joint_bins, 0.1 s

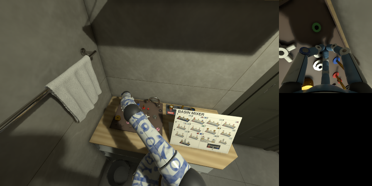R joints -51 77 -30 54 21 34 93, 649 369 25, 41 0 -91, 44 -88 20, 6, tips 0 -11 146, 9 5 147, -9 6 147. Torso joints 528. Base. Camera 20 166 835, 70 13 -71, 18 -98 0

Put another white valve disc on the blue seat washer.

123 124 128 138 128 123 129 13 128 128 128 128 128 128 128 128 128 128 128 128 128
